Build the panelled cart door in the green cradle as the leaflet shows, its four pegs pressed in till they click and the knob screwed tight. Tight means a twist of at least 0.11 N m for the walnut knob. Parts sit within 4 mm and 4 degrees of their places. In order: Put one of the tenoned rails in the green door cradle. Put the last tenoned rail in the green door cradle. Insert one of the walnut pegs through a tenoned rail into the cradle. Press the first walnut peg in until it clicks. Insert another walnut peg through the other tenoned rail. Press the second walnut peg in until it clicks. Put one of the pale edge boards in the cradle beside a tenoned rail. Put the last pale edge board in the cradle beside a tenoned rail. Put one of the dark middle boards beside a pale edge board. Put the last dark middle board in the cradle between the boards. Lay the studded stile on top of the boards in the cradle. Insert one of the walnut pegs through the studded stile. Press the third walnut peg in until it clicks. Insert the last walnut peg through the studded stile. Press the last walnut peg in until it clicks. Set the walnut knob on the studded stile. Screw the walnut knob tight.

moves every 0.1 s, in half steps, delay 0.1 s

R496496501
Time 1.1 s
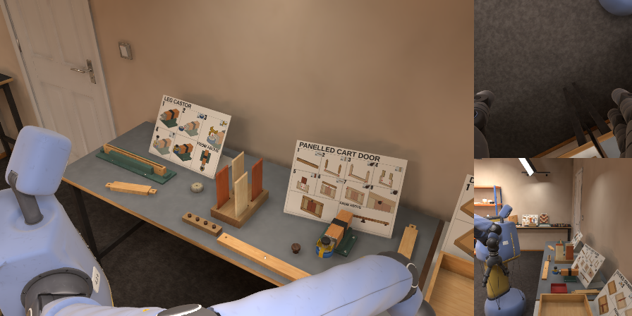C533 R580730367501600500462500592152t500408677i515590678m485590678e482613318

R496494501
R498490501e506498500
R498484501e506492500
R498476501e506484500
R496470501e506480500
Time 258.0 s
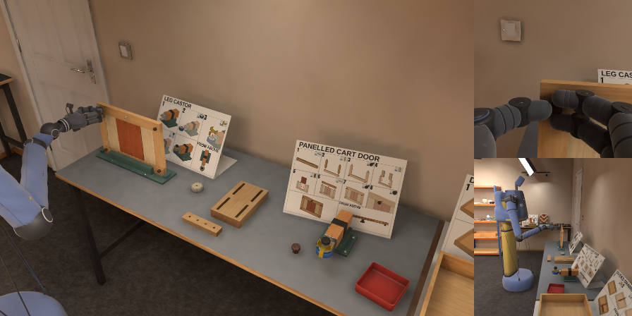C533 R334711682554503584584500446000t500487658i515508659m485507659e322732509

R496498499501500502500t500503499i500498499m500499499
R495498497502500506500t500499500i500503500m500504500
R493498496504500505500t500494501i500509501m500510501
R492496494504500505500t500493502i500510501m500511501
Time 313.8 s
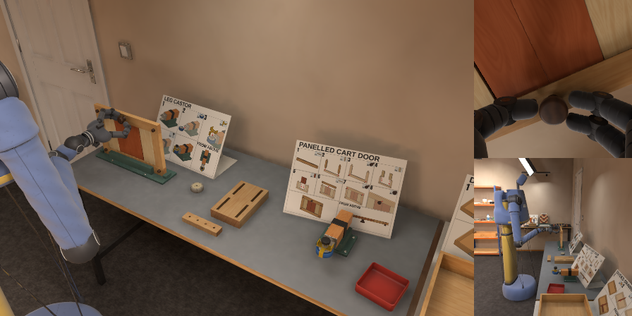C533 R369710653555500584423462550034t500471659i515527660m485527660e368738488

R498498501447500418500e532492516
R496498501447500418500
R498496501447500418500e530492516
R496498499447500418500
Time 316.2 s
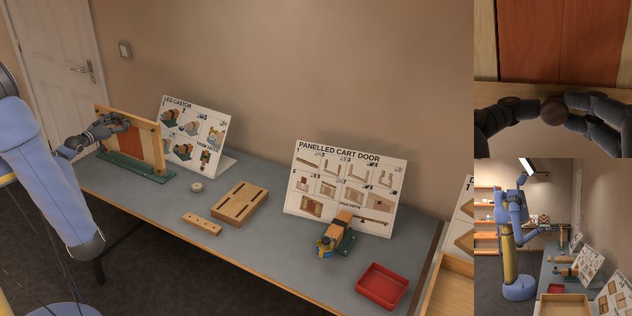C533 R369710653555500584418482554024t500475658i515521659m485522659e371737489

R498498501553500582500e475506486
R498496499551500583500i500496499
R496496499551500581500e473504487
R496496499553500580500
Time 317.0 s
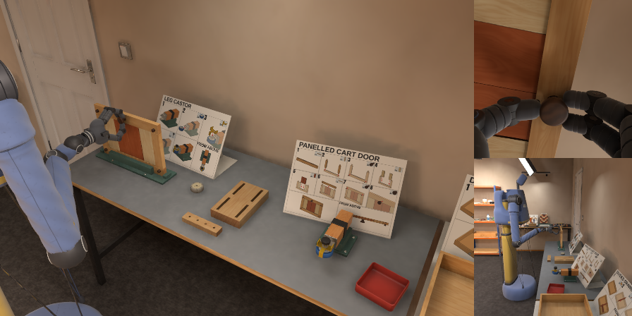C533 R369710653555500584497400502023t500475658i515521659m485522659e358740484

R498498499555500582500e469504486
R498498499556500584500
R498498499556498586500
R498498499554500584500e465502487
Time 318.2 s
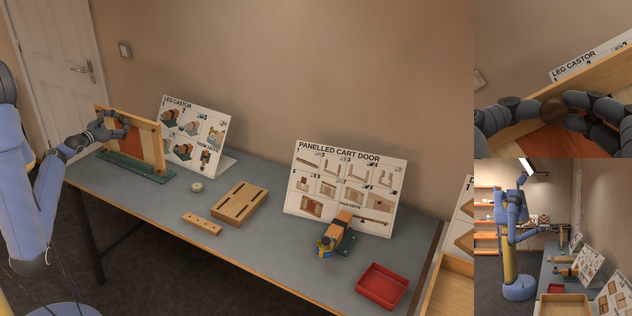C533 R369709653555500584567561456023t500475658i515521659m485522659e331741478

R498498501555500586500e451496496
R496498499556500586500
R498498499550500577500
R498498499530500545500
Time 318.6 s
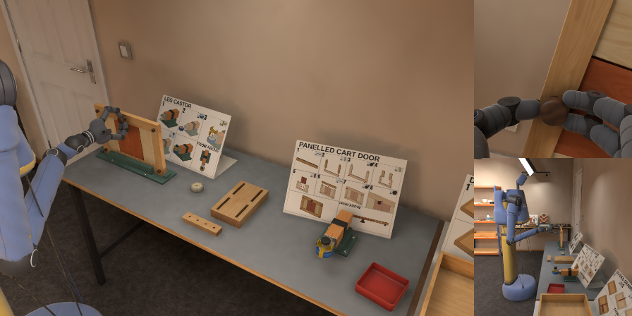C533 R369710653555500584514599491023t500475658i515521659m485522659e321740477

hold
Rt500504499m500496499
R498498501500500500500t500503499i500498499m500497499
hold
hold
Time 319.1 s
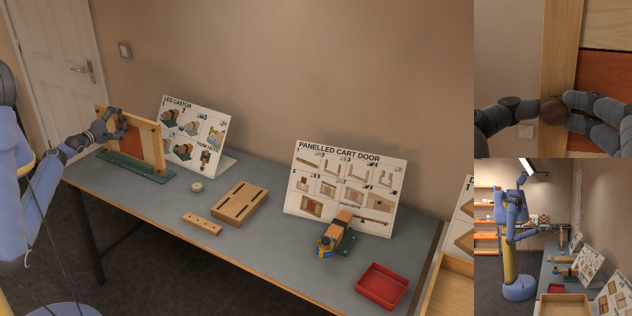C533 R370710653555500584501600500024t500475658i515521659m485522659e316740477

R496498499501500502500t500503499m500498499
R496498499503500503500t500501500i500499500m500499500
R498498499500500500500t500499500i500501500m500501500e510502499
R498498501496500495500t500497500i500502500m500502500e512502499
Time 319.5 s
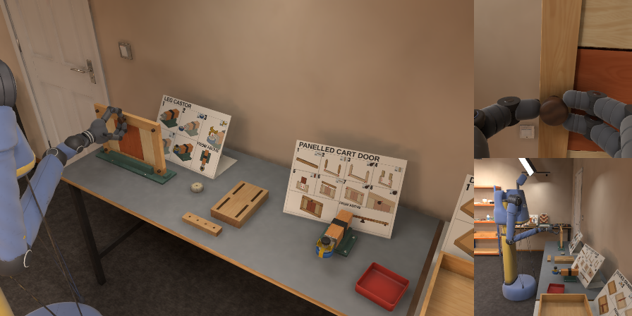C533 R369710653555500584499600501025t500474659i515521660m485522660e316740477

R498498501493500490500t500496500i500504500m500504500e510502499
R496498501488500481500i500504500
R496498499472500454500m500503500
R496498499454500428500i500503500e546506501
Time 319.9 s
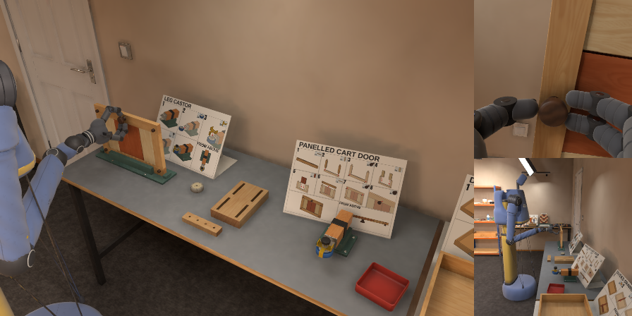C533 R370710653555500584511599493032t500471659i515525660m485526660e318740477

R498498501446500416500
R498498501444500414500t500501500
R496496501444500414500t500501500e552502506
R496498499445500414500
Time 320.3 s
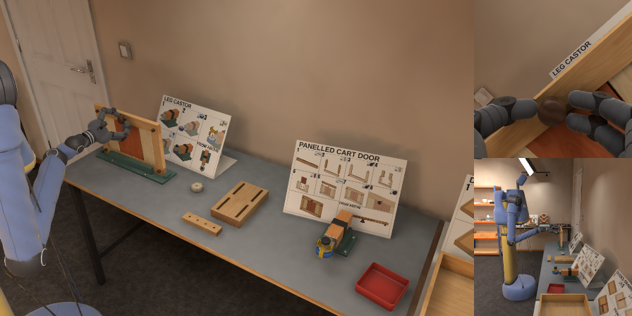C533 R370710653555500584569557455034t500471659i515527660m485527660e331741477

R498498501445500414500
R498498501446500416500e548502509
R496498501447500418500
R496498501447500418500e547498509
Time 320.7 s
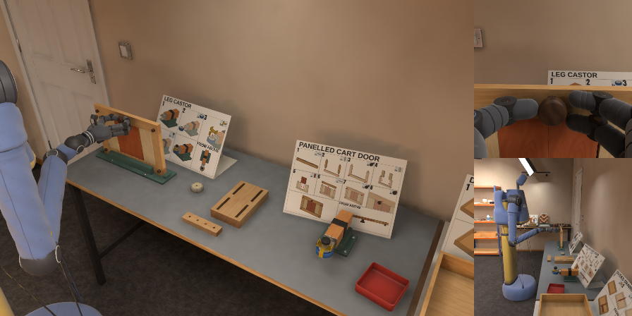C533 R370710653554500584583487446034t500471659i515527660m485527660e341741479

R496498499447500418500
R496498499447500418500e545496512
R498498501447500418500
R498498501447500418500
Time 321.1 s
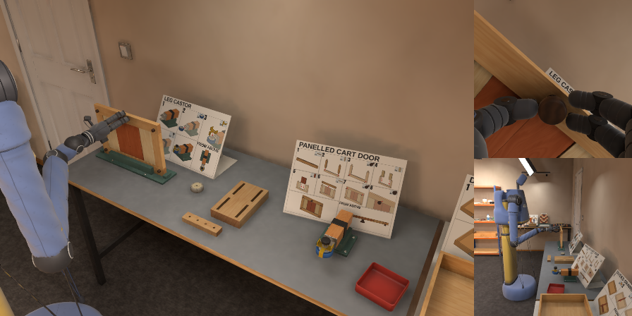C533 R369710653554500584560430461034t500471659i515527660m485527660e348741480

R496498501447500418500e539496513
R496498501447500418500
R498498501447500418500
R498498499449500417500e537494514
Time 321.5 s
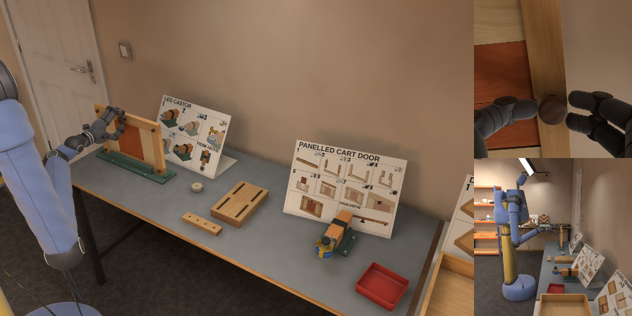C533 R369710653554500584506400496034t500471659i515527660m485527660e356740483

R496498499447500418500
R498498501447502418500e536494516
R498498501447502420500
R498498501454500430500
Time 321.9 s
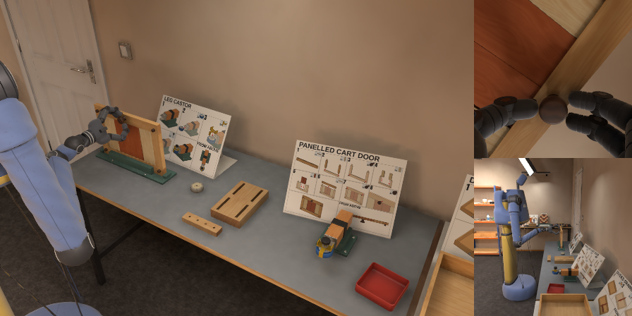C533 R370710653555500584449421533034t500471659i515527660m485527660e364739486

R496496499476500461500
R496496499
R496498499500500500500
hold
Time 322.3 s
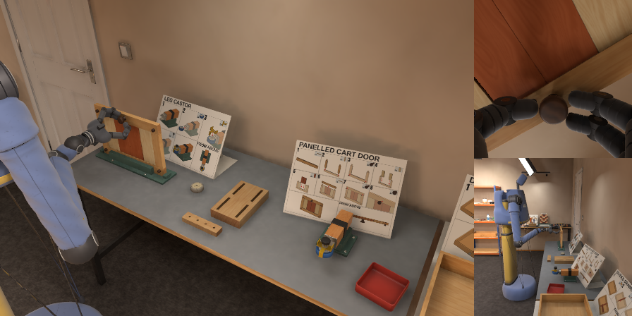C533 R370710653555499584432442544034t500471659i515527660m485527660e367738487

Rt500505500i500495500m500495500
R498498501501500504500
R496496501504500505500t500505500i500495500
R496496501504500505500t500498500i500495500m500495500
R496498499504500507500i500501500m500495500
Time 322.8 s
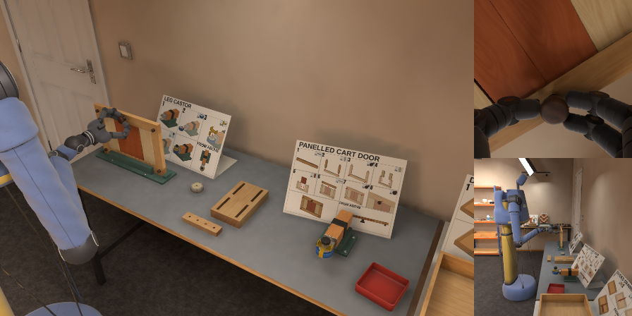C533 R370710653555500584433440544026t500475659i515523660m485523660e367738487

R498498499507500508500t500500499i500499500m500500499
R498498499507500510500t500505498i500498499m500500499e504500499
R498498501511500516500t500507497i500496498m500499498
R498498501518500526500i500496498m500497499
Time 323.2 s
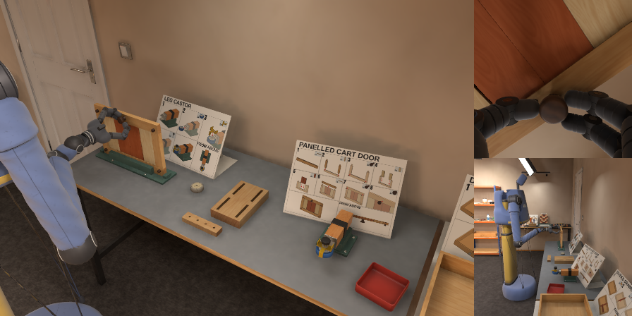C533 R369710653555500584437434541026t500474658i515522660m485522660e366738487

R496498501528500544500i500496498
R496498499536500558500i500495498m500496499e481502491
R496498499541500561500t500506498
R498498499541500561500t500506497i500494497m500495498
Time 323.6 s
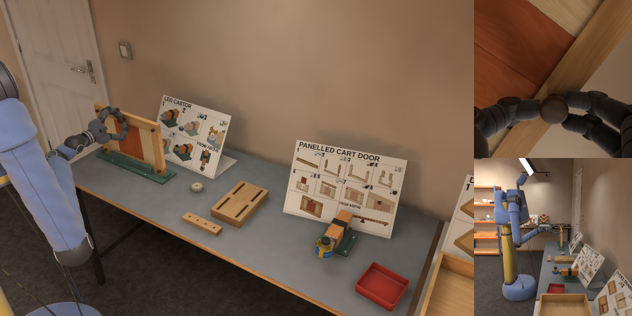C533 R369710653555500584461412526024t500475658i515522660m485521659e363739486

R498498499541500563500t500507497e478504490
R498496501541500561500t500508497i500492497m500494498
R496496501539500562500
R496498499539500562500
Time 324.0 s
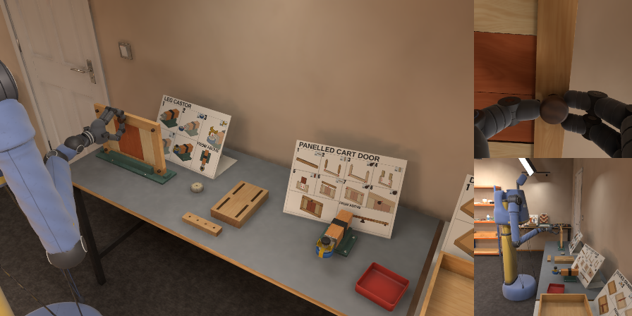C533 R370710653555500584505400496023t500475658i515522659m485520659e357740484

R498498499541500563500t500506498i500495498m500496499e480502487
R498496499541500563500m500497499
R498496501541500561500m500496499
R496496499541500563500t500508497i500494498m500495498e474502491
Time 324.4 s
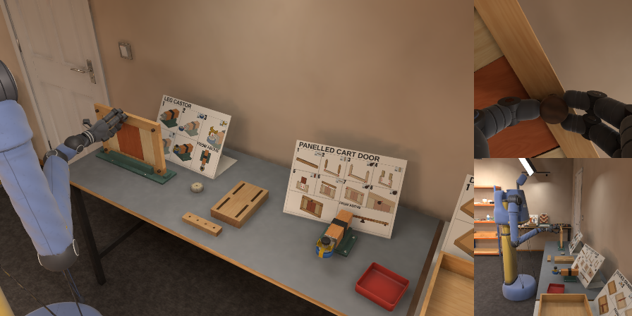C533 R370710653555500584553422466023t500475658i515521660m485520660e349741481

R496498499541500563500t500507497
R498500499541500561500i500497498
R498500501541500561500m500493497
R500498500541498563500t500508496i500496498m500492496e474502491
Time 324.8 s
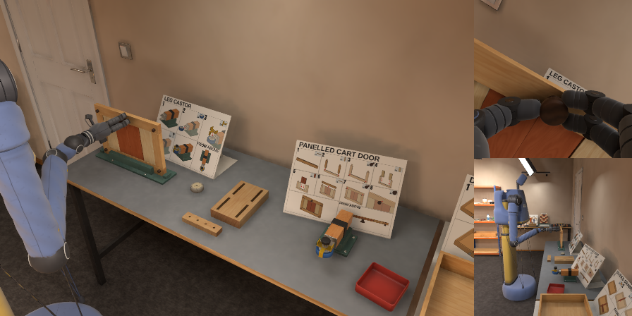C533 R369710653555500584577460449023t500475658i515519659m485522660e344741480

R498500499541498563500
R499500498535500554500e479500492
R498498499519500530500
R498498501
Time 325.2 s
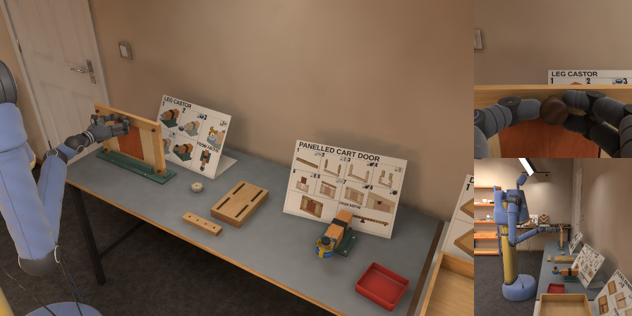C533 R369710653555500584583512446023t500475658i515520659m485521659e338741479

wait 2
Rt500506498i500497499m500494498
Rt500502499i500499499m500498499
Rt500499500i500501500m500501500
Rt500498500i500502500m500502500
Rt500497500i500503500m500503500
Rt500496500i500504500m500504500
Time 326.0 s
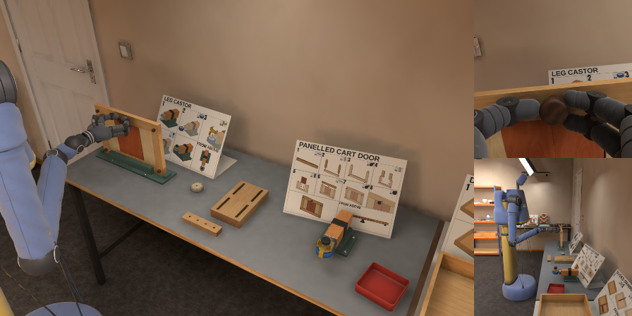C533 R370710654555500584583516446027t500473659i515521659m485523660e337741479

Rt500491501i500512500m500509500
Rt500492500i500510500
Rt500497500i500507501
hold
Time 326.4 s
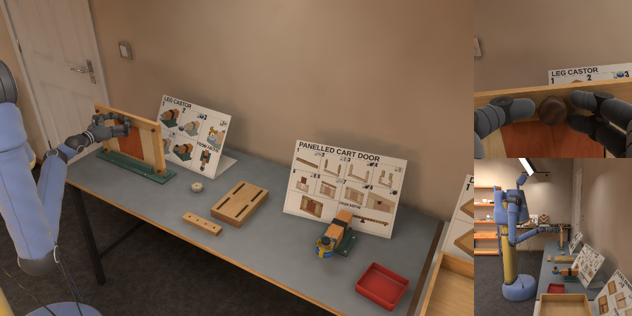C533 R370710654555500584583516446044t500464659i515531659m485531660e337741479

R494498495
R484498482
R475498466
R468496455
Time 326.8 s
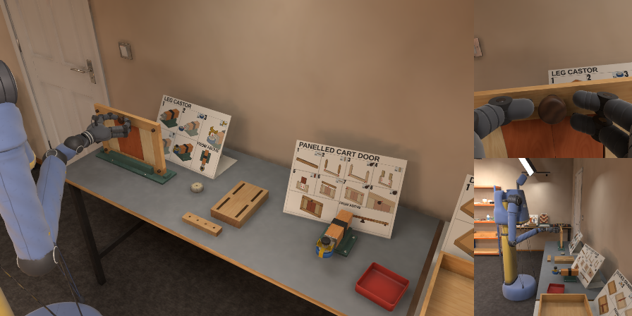C533 R368710651555500584583516446044t500466659i515533660m485532660e336741475

R468498455
R469498457e488494458
R469500457e489494457
R471498457e486492458
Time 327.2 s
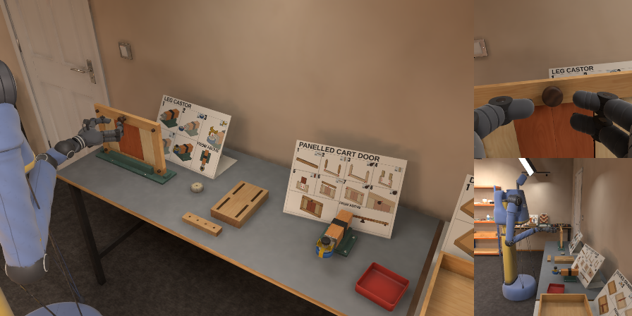C533 R362710642554500584583516446044t500466659i515533660m485533660e333740468

R469498457e483490455
R469498457e485488456
R468498455e485488455
R468498455e485488455
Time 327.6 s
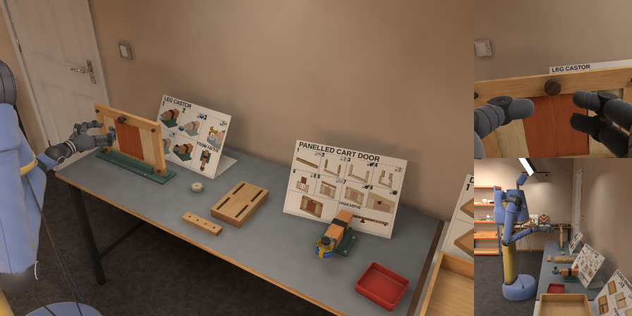C533 R356710633554500584583516446044t500466659i515533660m485533660e329738458

R469498457e485488456
R471498457e485486456
R471500458e487484456
R469498457e487482456
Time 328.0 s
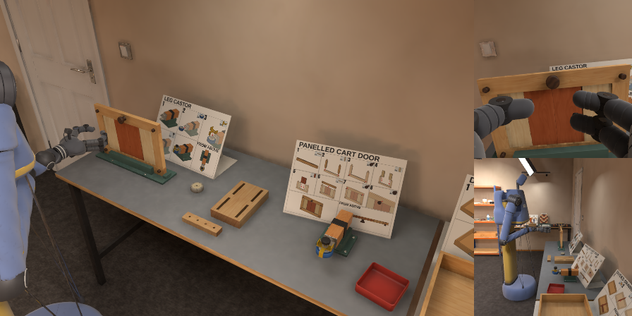C533 R350710624554500584583516446044t500466659i515533660m485533660e326735449

R472498460e488484460
R481500477e492490473
R491500492e499496490
hold
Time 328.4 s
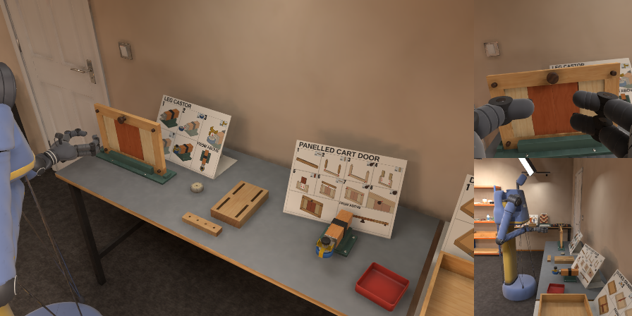C533 R345710616554500584583516446044t500466659i515533660m485533660e323732441

hold
hold
hold
R499500502
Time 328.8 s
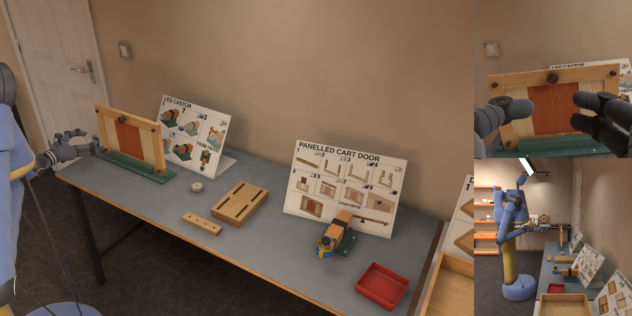C533 R345710615554500584583516446044t500466659i515533660m485533660e324732441

hold
hold
hold
hold
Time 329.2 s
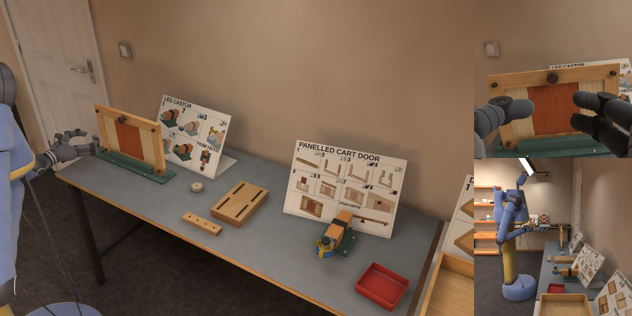C533 R345710616554500584583516446044t500466659i515533660m485533660e324732441

hold
hold
hold
hold
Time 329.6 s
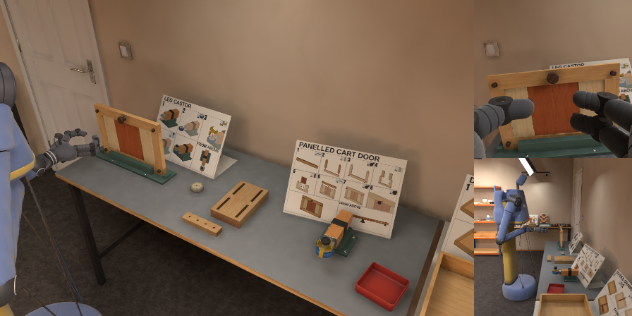C533 R345710616554500584583516446044t500466659i515533660m485533660e324732441

done
